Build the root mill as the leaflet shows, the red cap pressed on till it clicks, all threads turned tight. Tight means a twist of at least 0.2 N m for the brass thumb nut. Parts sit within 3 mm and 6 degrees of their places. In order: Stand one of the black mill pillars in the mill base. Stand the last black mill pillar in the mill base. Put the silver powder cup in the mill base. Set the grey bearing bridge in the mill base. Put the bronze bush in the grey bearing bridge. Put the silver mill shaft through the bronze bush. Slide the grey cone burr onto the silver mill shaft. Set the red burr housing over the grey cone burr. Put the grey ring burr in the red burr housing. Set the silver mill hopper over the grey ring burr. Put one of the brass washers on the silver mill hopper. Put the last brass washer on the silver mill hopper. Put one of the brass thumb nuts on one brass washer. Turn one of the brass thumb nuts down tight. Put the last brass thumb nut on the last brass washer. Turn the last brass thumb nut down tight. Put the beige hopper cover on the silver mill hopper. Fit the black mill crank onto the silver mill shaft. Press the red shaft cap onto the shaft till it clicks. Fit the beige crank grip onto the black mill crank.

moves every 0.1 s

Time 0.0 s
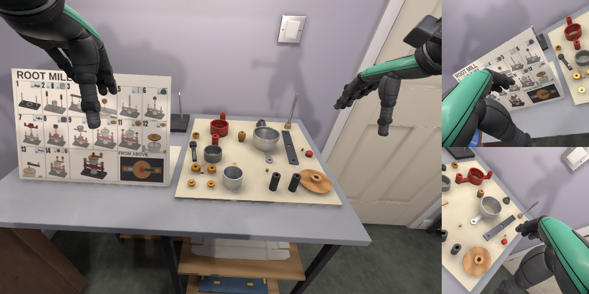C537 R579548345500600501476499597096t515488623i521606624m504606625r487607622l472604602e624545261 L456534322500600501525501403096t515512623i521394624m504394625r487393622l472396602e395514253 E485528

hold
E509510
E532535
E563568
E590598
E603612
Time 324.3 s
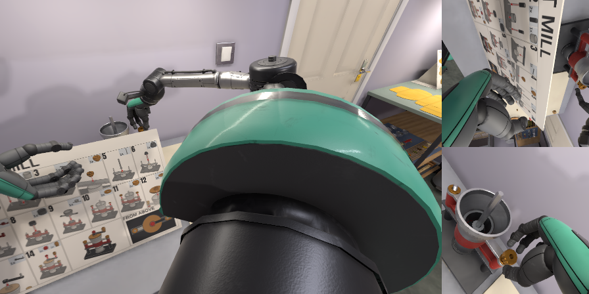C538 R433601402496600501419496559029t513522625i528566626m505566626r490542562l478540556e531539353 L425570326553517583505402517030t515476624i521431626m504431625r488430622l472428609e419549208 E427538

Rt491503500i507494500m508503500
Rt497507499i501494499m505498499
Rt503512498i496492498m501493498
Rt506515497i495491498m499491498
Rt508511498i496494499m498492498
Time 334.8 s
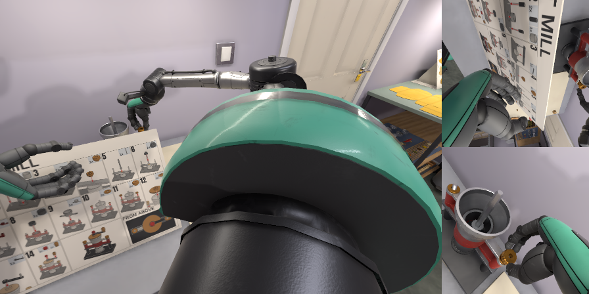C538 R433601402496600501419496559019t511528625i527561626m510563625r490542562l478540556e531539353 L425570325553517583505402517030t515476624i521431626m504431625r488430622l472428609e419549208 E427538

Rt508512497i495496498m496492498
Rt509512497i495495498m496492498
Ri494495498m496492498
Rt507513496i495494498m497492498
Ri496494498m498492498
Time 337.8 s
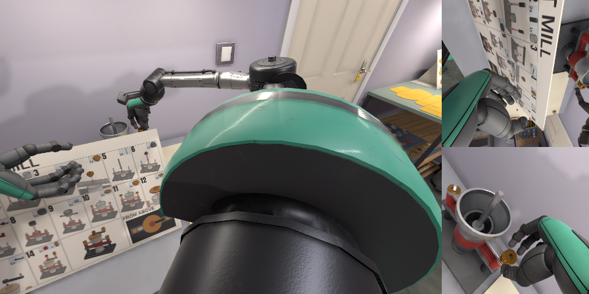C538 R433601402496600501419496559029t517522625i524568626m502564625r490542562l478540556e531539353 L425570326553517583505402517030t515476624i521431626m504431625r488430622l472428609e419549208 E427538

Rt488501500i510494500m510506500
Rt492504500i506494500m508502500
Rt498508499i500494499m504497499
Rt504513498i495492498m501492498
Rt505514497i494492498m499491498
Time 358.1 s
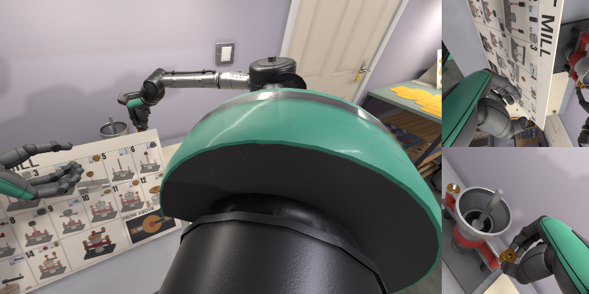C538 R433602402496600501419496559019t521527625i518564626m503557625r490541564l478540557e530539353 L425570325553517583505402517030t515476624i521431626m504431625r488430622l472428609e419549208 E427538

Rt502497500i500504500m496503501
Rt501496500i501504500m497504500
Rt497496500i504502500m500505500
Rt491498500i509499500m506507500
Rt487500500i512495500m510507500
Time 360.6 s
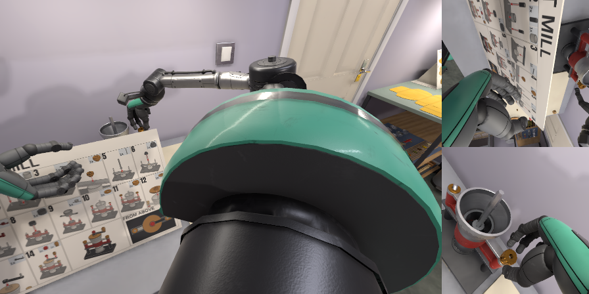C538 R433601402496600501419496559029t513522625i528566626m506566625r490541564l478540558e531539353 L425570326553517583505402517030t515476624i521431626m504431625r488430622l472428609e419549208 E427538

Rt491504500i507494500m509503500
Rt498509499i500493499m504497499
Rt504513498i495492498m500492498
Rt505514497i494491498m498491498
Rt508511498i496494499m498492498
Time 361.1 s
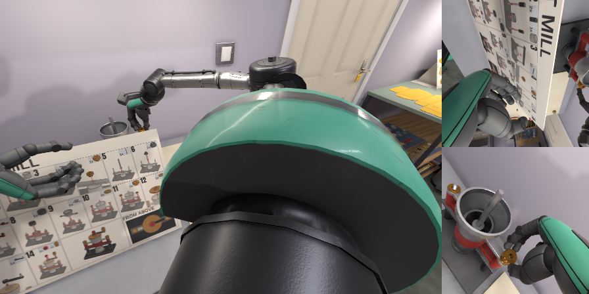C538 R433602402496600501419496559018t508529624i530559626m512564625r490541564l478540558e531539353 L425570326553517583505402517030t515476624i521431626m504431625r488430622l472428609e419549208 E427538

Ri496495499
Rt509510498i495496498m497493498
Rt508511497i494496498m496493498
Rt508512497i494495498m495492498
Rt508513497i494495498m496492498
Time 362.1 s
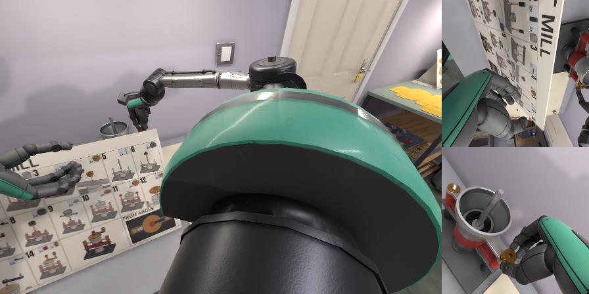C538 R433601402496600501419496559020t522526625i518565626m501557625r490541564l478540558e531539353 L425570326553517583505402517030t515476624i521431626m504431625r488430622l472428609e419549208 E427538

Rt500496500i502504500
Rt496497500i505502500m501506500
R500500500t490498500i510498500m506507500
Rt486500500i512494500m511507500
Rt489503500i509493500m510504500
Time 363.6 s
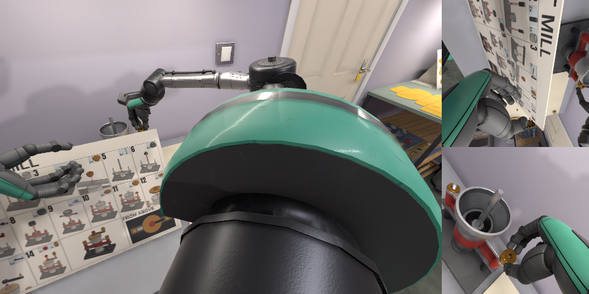C538 R433602402496600501419496559020t515527625i524563626m506560625r490541564l478540558e530539353 L425570325553517583505402517030t515476624i521431626m504431625r488430622l472428609e419549208 E427538

Rt507514496i495494498m496492498
Rt506514496i496494498m498492498
Rt503500499i498501499m498499500
Rt503497499i499504499m496503500
Rt502496500i500504500m497504500
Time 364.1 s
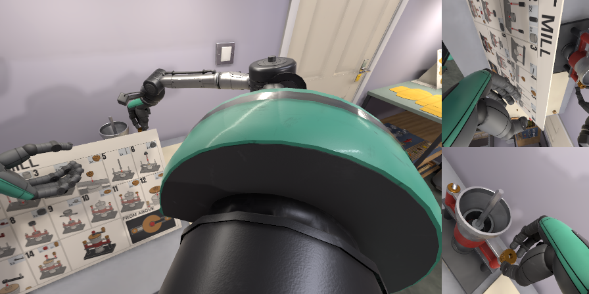C538 R433602402496600501419496559023t521525624i519566625m500559625r490541564l478540558e531539353 L425570325553517583505402517030t515476624i521431626m504431625r488430622l472428609e419549208 E427538

Rt499497500i503503500m499505500
Rt492498500i508499500m505506500
Rt487500500i511496500m509507500
Rt487501500i511494500m511506500
Rt493504500i505494500m507502500
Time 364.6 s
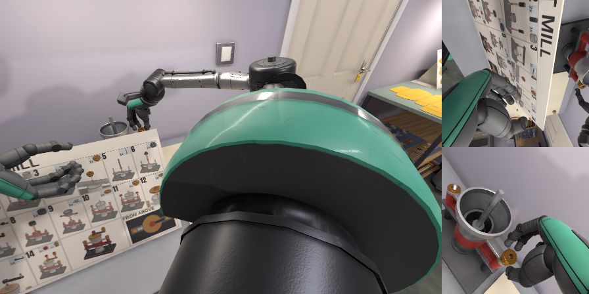C538 R433602402496600501419496559028t508523624i532563626m510568625r490541564l478540558e530539353 L425570325553517583505402517030t515476624i521431626m504431625r488430622l472428609e419549208 E427538

Rt500509499i499493499m503496499
Rt504514499i495491499m499492499
Rt505514498i495492499m499491499
Rt507511499i496495499m498493499
Rt508510498i496495498m498493498
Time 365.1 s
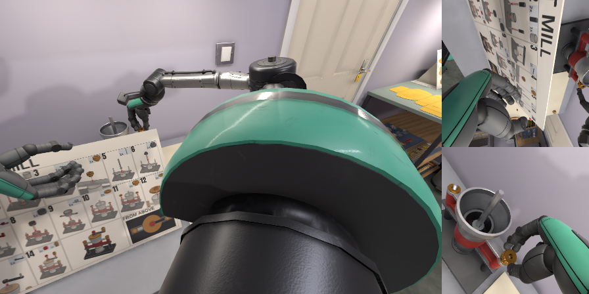C538 R433601402496600501419496559018t509528625i529559626m511563625r490541564l478540558e531539353 L425570326553517583505402517030t515476624i521431626m504431625r488430622l472428609e419549208 E427538

Rt509511497i495496498m497493497
Rt509511497i494496498m496492498
Rt508512497i494496498m496492498
Rt508513497i494495498m496492498
Ri494494498m496492498
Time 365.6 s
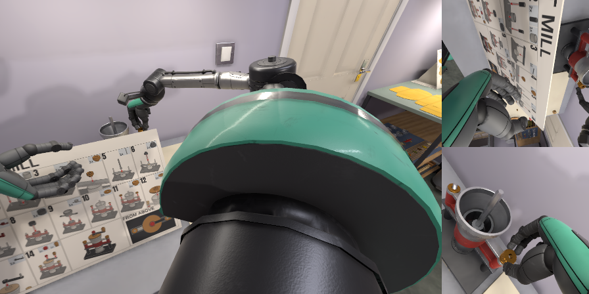C538 R433602402496600501419496559020t517527625i522563626m506560625r490541564l478540558e530539353 L425570326553517583505402517030t515476624i521431626m504431625r488430622l472428609e419549208 E427538

Rt506514496i495494498m497492498
Rt505514496m498492498
Rt503499499i499503499m497501500
Rt503496499i500505499m496503500
Rt501496500i502504500m497504500
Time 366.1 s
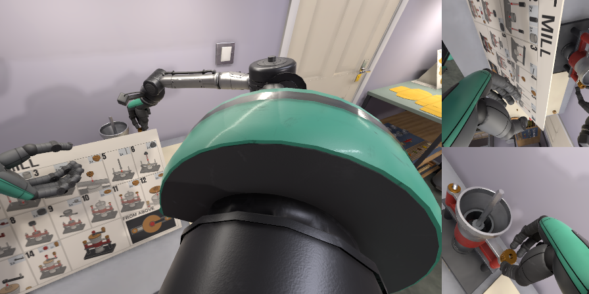C538 R433602402496600501419496559024t522524624i519567625m500559625r490541564l478540558e530539353 L425570325553517583505402517030t515476624i521431626m504431625r488430622l472428609e419549208 E427538

Rt495497500i506501500m502506500
Rt489499500i510497500m508507500
Rt486501500i511494500m511507500
Rt490503500i508494500m509503500
Rt497507500i502493500m505498500
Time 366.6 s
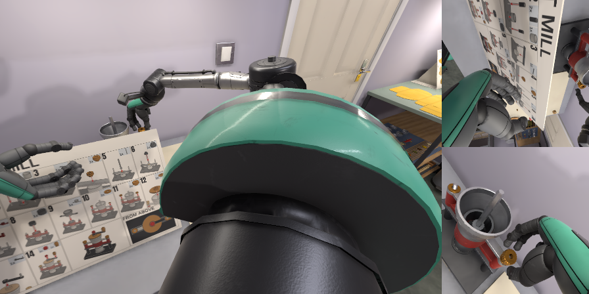C538 R433602402496600501419496559025t507525624i533562626m511568625r490541564l478540558e530539353 L425570326553517583505402517030t515476624i521431626m504431625r488430622l472428609e419549208 E427538

Rt503512499i496492499m501493499
Rt505514498i494491498m499491498
Rt508511498i496494499m498492498
Ri496495499
Rt508511498m498493498
Rt508511497i494496498m496493498
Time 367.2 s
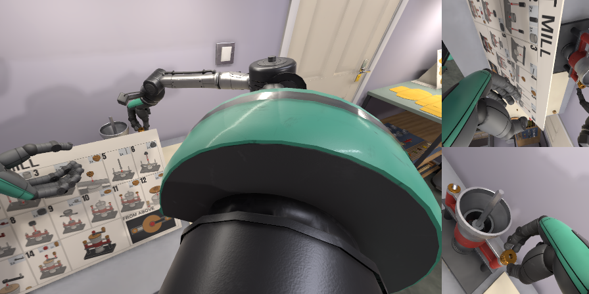C538 R433602402496600501419496559018t510528625i529559626m511563625r490541564l478540558e530539353 L425570326553517583505402517030t515476624i521431626m504431625r488430622l472428609e419549208 E427538

Rt509512497i494497498m495492498
Rt510512497i493496498m495491498
Rt510513497i494496498m496491498
Ri495495498m497491498
Rt508514496i496494498m498491497
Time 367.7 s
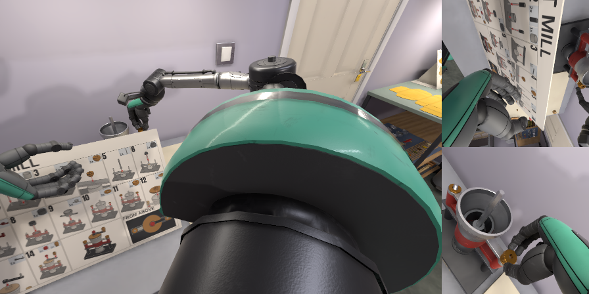C538 R433602402496600501419496559020t516526625i521563626m504559626r490541564l478540558e531539353 L425570326553517583505402517030t515476624i521431626m504431625r488430622l472428609e419549208 E427538

Rt506500499i498502499m497499499
Rt505497500i499505500m496501500
Rt503496500i501505500m497503500
Rt498497500i504503500m500505500
Rt491498500i509499500m506507500
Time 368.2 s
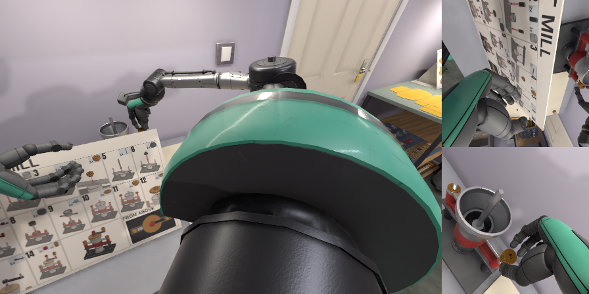C538 R433602402496600501419496559027t521523625i520568626m500561625r490541564l478540558e530539353 L425570325553517583505402517030t515476624i521431626m504431625r488430622l472428609e419549208 E427538

Rt487500500i511495500m510507500
Rt488502500i510493500m511505500
Rt494505499i504493499m507500499
Rt501511499i498492499m502495499
Rt505514498i495492498m499491498
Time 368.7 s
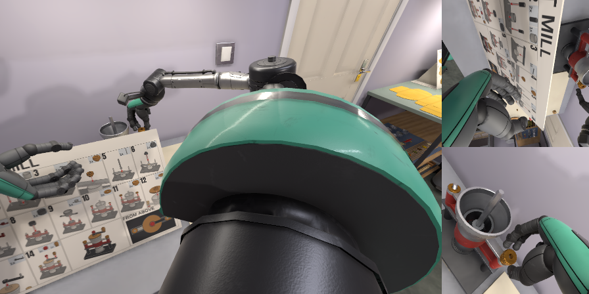C538 R433602402496600501420496559020t508527624i531559625m512566625r490541564l478540558e531539353 L425570326553517583505402517030t515476624i521431626m504431625r488430622l472428609e419549208 E427538

Rt508512498i495494499m498491498
hold
Rt508510498i496495499m498493498
Rt508511498i495496498m497493498
Rt509511497i494496498m496492498
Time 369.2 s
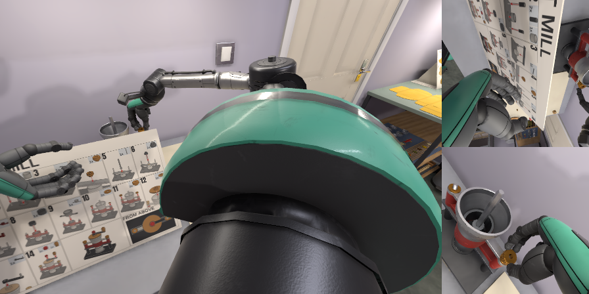C538 R433602402496600501419496559019t510528625i527560626m510563625r490541564l478540558e531539353 L425570326553517583505402517030t515476624i521431626m504431625r488430622l472428609e419549208 E427538

Rt510512497i494496498m495492498
Rt511512497i494496498m495491498
Rt511513497i494495498m496490498
Ri495494498m497490497
Rt506512497m499495498
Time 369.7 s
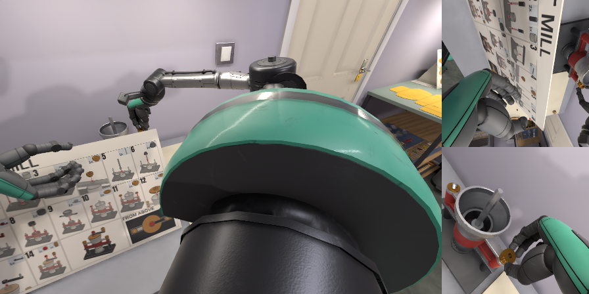C538 R433602402496600501419496559018t514527625i519564626m503556625r490541564l478540558e530539353 L425570325553517583505402517030t515476624i521431626m504431625r488430622l472428609e419549208 E427538

Rt506506498i499497499m498499499
Rt508499499i500503499m496503500
Rt509496500i500505500m496504501
Rt505496500i501504500m498504500
R500500500t498497500i504502500m501504500
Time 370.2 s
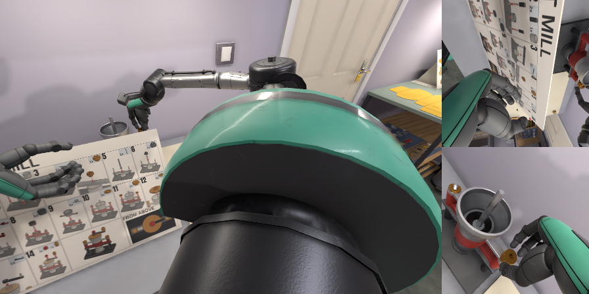C538 R433602402496600501419496559027t522523624i519568626m499561625r490541564l478540558e531539353 L425570326553517583505402517030t515476624i521431626m504431625r488430622l472428609e419549208 E427538

Rt494498500i506499500m503504500
Rt494499500i506498500m504504500
Rt501500500i499501500m499500500
Rt499501500i499503500m502504501r500500501
Rt498501500m504506501r500500502l501499502
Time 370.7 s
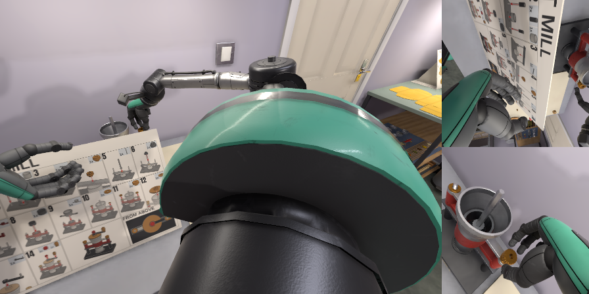C538 R433602402496600501420496559031t517522624i523569626m503566625r490541564l478540558e530539353 L425570326553517583505402517030t515476624i521431626m504431625r488430622l472428609e419549208 E427538

Rt497501500
R500500500500500499500t499499500i500502500m503505500r500499501l500499501
R500501499
R500501499500501498500
R500502499
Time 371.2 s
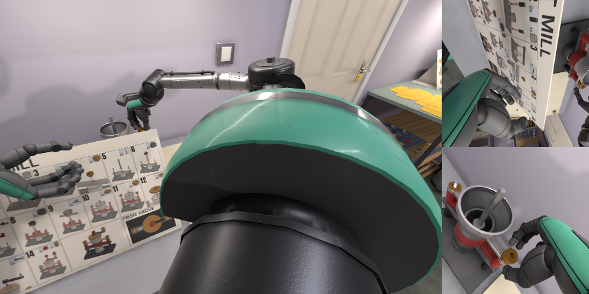C538 R433602402498600501420498560035t515522624i524572626m507572626r490540566l478539560e530539353 L425570326553517583505402517030t515476624i521431626m504431625r488430622l472428609e419549208 E427538

hold
R500501500501500499500
hold
R500500499500500500500
hold
hold
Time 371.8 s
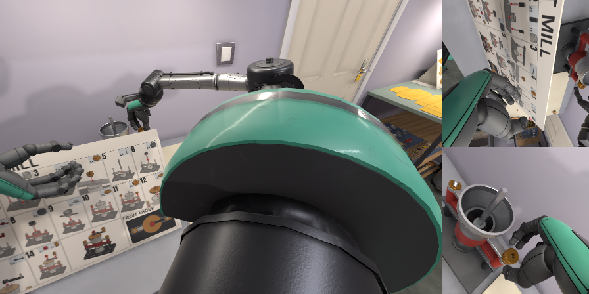C538 R433603402499600501420498560035t515522624i524572626m507573626r490540566l478539560e530540353 L425570326553517583505402517030t515476624i521431626m504431625r488430622l472428609e419549208 E427538

Rt500501500i500498500m500498500
Rt500505500i500494500m500494500
Ri500494500
Rt500505500i500494500m500494500
Rt500499500i500494500m500494500
Ri500494500m500494500
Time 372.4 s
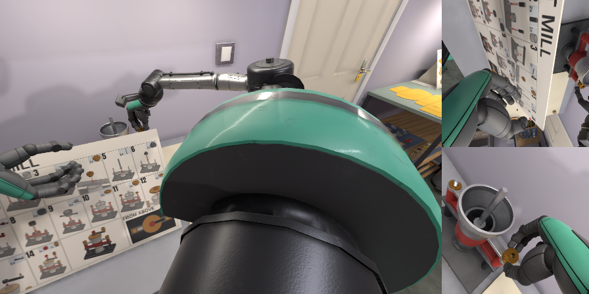C538 R433603402499600501420498560024t515526624i524564626m507564626r490540566l478539560e530540353 L425570326553517583505402517030t515476624i521431626m504431625r488430622l472428609e419549208 E427538

Ri500499499m500497499
R501500500500501500500t501512497i499493497m499495497r500500499l501500499
R501499500500506500500t502523494i498488496m499490495r500500497l501500497
R501499500500512500500t503531490i498484495m499486494
R500499500500516500500t503526492i498486495m499489495r500500497l501500497
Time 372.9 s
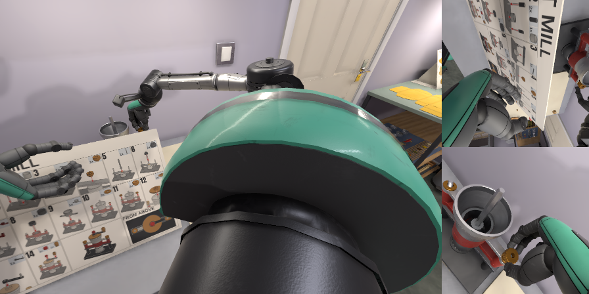C538 R433603402499600501425498566019t514528624i524562626m506561625r491540563l479539557e529540353 L425570325553517583505402517030t515476624i521431626m504431625r488430622l472428609e419549208 E427538

R500499500500517500500t503519494i498488496m500492496r500500497l501500497
R500499500501516500500t505519494
R500499500501516500500t507521493i497488496m500491496r500500497l500500498
R500499500500516500500t507524492i496487495m499489495l500500498
R500499500500517500500t508527491i496486495m499488495r499501497
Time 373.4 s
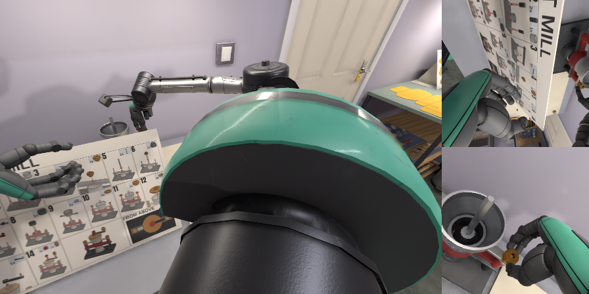C538 R433603402499600502447498585018t511528624i525561625m506562625r491540559l479539554e527541353 L425570326553517583505402517030t515476624i521431626m504431625r488430622l472428609e419549208 E427538

R501499500500517500500t509528490m499487494l500501498
R501499500500517500500
R501499500500516499500t511528490r500501499l500501499
R501499501500515499500
R501499500500510500500
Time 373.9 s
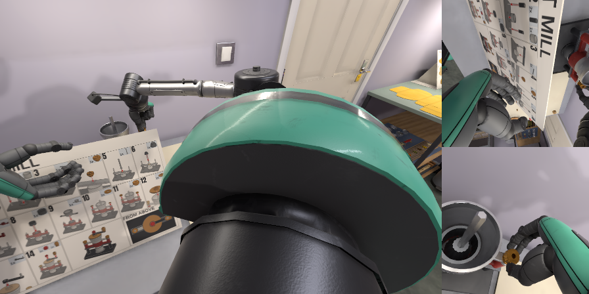C538 R433603402499600501473498596018t511528624i524560625m506562625r490541557l479540552e522545353 L425570326553517583505402517030t515476624i521431626m504431625r488430622l472428609e420549208 E427538

Rt511528489i497486494r500502499l500501499
hold
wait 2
Rt506515496i498493497m500493497
Rt499500500i500499500m500499500
Rt500499500i500501500m500501500
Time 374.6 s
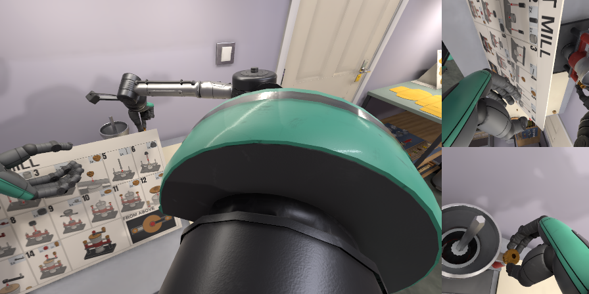C538 R433603402499600502477498597020t511527624i524561625m506563625r490543556l478541551e522545354 L425570326553517583505402517030t515476624i521431626m504431625r488430622l472428609e420549208 E427538

Rt501499500i500501500m500501500
R501500500t501499500i500502500m500502500
Rt500498500i500502500m500503500
Rt502493500i500510500m500508500r500498504l501498502
Rt503494500i499509500r500499504l501498505
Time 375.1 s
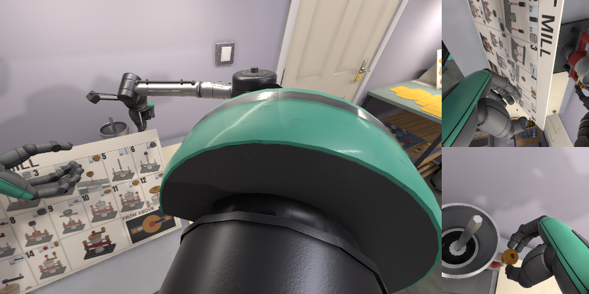C538 R433603402499600502477498597029t511523624i525566625m506567625r490542557l478541551e522545354 L425570326553517583505402517030t515476624i521431626m504431625r488430622l472428609e419549208 E427538

Rt503498500i499506500r500497504l500499504
Rr500499505l500499503
Rt501502500l500500502
Rr500501503
Rr500500502l500500502
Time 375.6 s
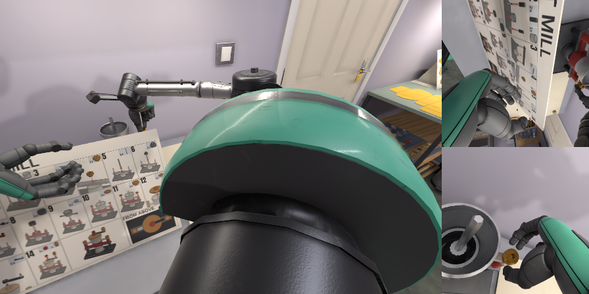C538 R433603402499600502477498597036t514521624i524572625m506572625r491540565l478539558e522545354 L425570326553517583505402517030t515476624i521431626m504431625r488430622l472428609e419549208 E427538

Rr500500502
R500499500500499500500l500500502
R500499500500497500500
R500499500500494500500
R500500499500489500500l501500501
R501500500500485500500
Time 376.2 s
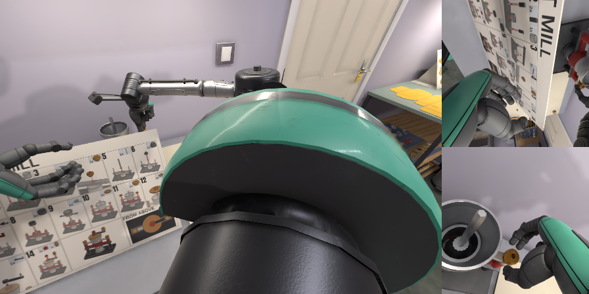C538 R433603402499600502466498594036t514521624i524572625m506572625r490540566l479539559e523544353 L425570326553517583505402517030t515476624i521431626m504431625r488430622l472428609e419549208 E427538

R501499500500483500500
R501499500500482500500
R500499500500481500500
R500500500500481500500
R500500500500481500500
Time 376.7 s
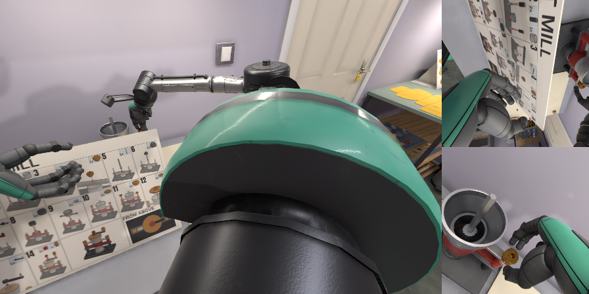C538 R433603402499600502437498578036t514521624i524572625m506572625r490540566l479539560e528541353 L425570326553517583505402517030t515476624i521431626m504431625r488430622l472428609e419549208 E427538

R500500500500482501500
R501499500500484501500
R501499500500487500500
R500499500500491500500
R500499500500495500500
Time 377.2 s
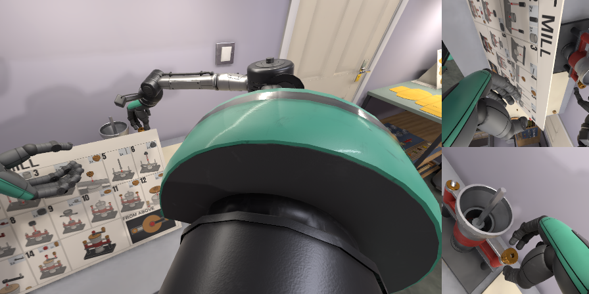C538 R433603402499600501421498561036t514521624i524572625m506572625r490540566l479539560e530540353 L425570326553517583505402517030t515476624i521431626m504431625r488430622l472428609e419549208 E427538

hold
hold
hold
R500500499499500501500t501504500i500495500m500495500
hold
Rt500504500i500495500m500495500
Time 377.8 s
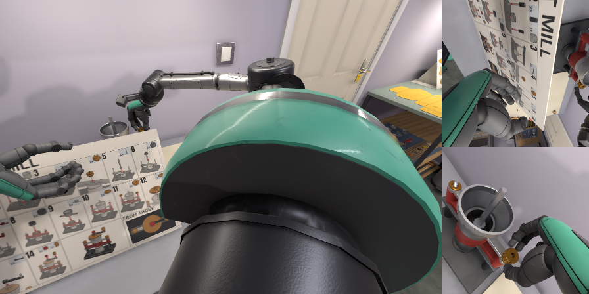C538 R433603402498600501420498560028t515525624i524568625m506568625r490540566l479539560e530539353 L425570326553517583505402517030t515476624i521431626m504431625r488430622l472428609e419549208 E427538

Rt500503500i500495500m500495500
Rt500503500i500495500m500495500
Rt500503500i500495500m500495500
Rt500498500i500499500m500498500
Rt501510498i499494498m500496498r500500499l500500499
R500500500500506500500t502521493i498489496m500491495r500500497l500500497
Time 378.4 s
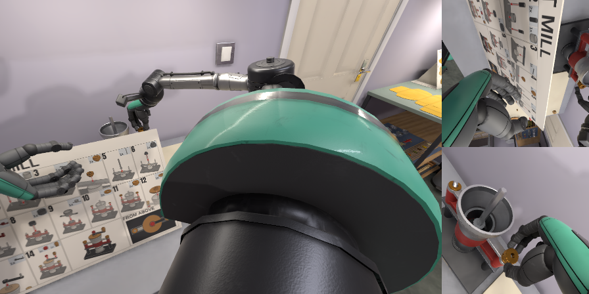C538 R433603402498600501420498560022t515526624i524563626m506563625r490540566l479539559e530539353 L425570325553517583505402517030t515476624i521431626m504431625r488430622l472428609e419549208 E427538

R500500499500512500500t503529490i498486495m499487494
R500499499500516500500r500500497l501500497
R500499500500517500500t504528490i498486495m499487494r500500497
R500499500500517500500t506528490m500486494l501501498
R500499501500516499500r499500497l500500498
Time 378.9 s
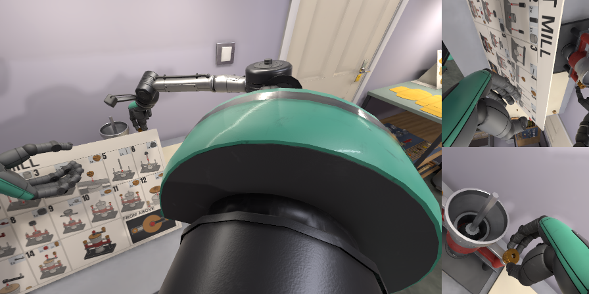C538 R433603402498600501438498578018t511529624i524561625m506563625r491540561l479539555e529541353 L425570326553517583505402517030t515476624i521431626m504431625r488430622l472428609e420549208 E427538

R501499500500516499500
R501499500500517500500t511528489m499485493r500501497l500500498
R501500500500517500500
R500499499500516500500
R499499499500516499500t513528489i496486495m499487494r499501499l500501499
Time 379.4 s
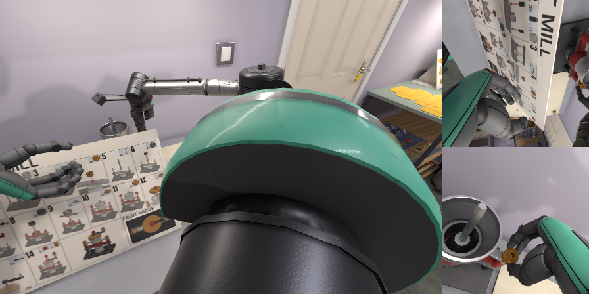C538 R433603402498600501463498593017t509530623i525562625m507561625r491541558l479540553e525543353 L425570325553517583505402517030t515476624i521431626m504431625r488430622l472428609e419549208 E427538

R499499499500516499500
R499499499500510500500t515527490r500501499l500501499
R499499499500504500500
Rt516528489r500501499l500501499
hold
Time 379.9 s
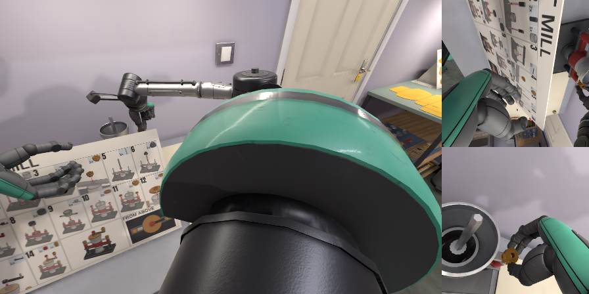C538 R433603402499600501476499597017t509530623i524562625m506561625r490542556l478541551e522545353 L425570325553517583505402517030t515476624i521431626m504431625r488430622l472428609e419549208 E427538

hold
Rt512522493i498488496m499490496
Rt505507499i499496499m500497499
Rt500499500i500501500m500501500
Rt500499500
Rt501499500i500502500m500501500
Rt502498500i500502500m500502500
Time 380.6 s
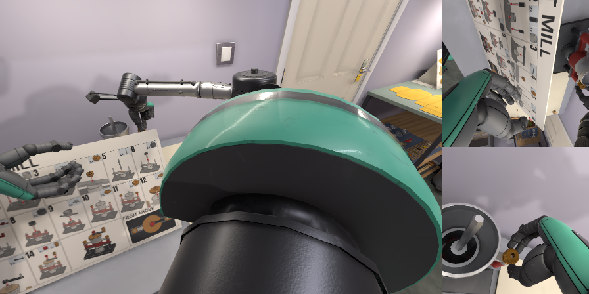C538 R433603402499600501477499597022t508527624i524565625m506564625r490542556l478542551e522546353 L425570325553517583505402517030t515476624i521431626m504431625r488430622l472428609e419549208 E427538

Rt503495500i500506500m500506500r500499502l500499501
R500500500t505493500i500507500m500510499
Rt504495501m500507500r500498506l501498505
Rt503498501r500499504l501499503
Rl501499506
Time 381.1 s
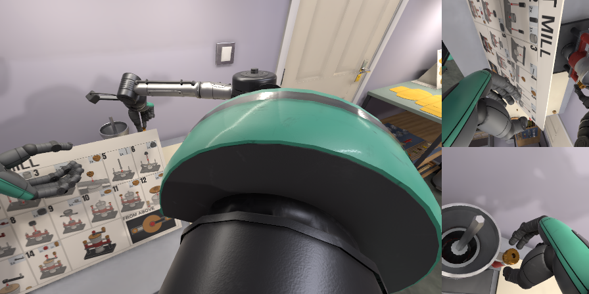C538 R433603402499600501477499597037t514520624i524572625m506573625r490540561l479540555e522546353 L425570325553517583505402517030t515476624i521431626m504431625r488430622l472428609e419549208 E427538

Rt501501500r500500502
Rt501501500
Rr500500502l500500502
Rr500500502l500500501
Rr500500502
Rr500500502
hold
R500499500500498500500
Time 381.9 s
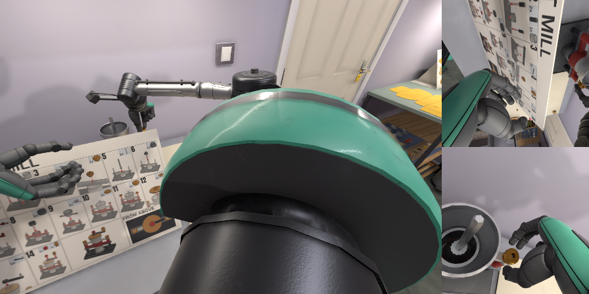C538 R433603402499600501477499597036t515521624i524572625m506573625r490540566l479539560e522546353 L425570326553517583505402517030t515476624i521431626m504431625r488430622l472428609e419549208 E427538

R500499500500495500500
R500500500500491500500
R500500499500487500500
R501499500500484500500
R501499500500482501500
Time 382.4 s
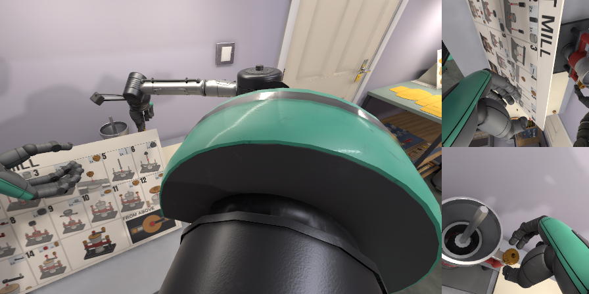C538 R433603402499600501460499592036t515521624i524572625m506573625r490540566l479539560e525543353 L425570325553517583505402517030t515476624i521431626m504431625r488430622l472428609e419549208 E427538

R500499500500482501500
R500500499500481500500
R501500500500481500500
R500500500500482500500
R500499500500483501500
